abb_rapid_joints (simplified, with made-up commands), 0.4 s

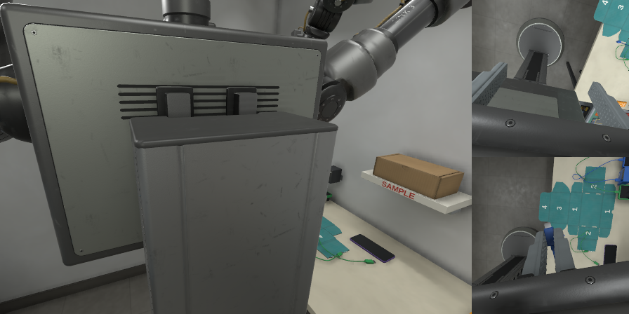R joints 23 130 7 135 -57 36 133, 336 -419 626, 38 11 -92, 28 -96 0, 11. L joints 162 -3 -103 112 -31 57 -130, 257 -58 640, 0 0 -100, 0 -100 0, 110. Torso joints 913. Base. Camera -324 95 653, 85 -41 -32, -42 -91 3
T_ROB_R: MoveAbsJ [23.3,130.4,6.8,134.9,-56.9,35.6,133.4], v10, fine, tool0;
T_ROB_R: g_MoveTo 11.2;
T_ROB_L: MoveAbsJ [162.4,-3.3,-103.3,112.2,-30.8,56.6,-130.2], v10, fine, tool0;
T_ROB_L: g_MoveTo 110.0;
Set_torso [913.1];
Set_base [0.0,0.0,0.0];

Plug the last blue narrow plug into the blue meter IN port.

T_ROB_R: MoveAbsJ [22.7,130.4,6.8,134.5,-56.9,35.7,133.2], v150, fine, tool0;
T_ROB_R: g_MoveTo 0.0;
T_ROB_L: MoveAbsJ [162.2,-3.4,-103.5,112.0,-30.8,56.6,-130.5], v150, fine, tool0;
Set_base [57.4,0.0,0.1];
